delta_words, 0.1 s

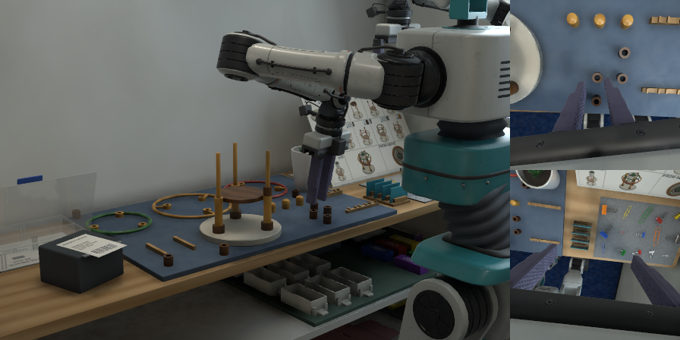R 378 248 1894, 0 100 0, 78 0 63, 128. L 151 482 1632, -13 99 10, 65 1 76, 32. Base. Camera 552, 0 25 97, 100 0 0

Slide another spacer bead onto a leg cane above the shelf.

R right 0 tipaway 0 L left 5 down 5 away 10 tipaway 0 B500500500
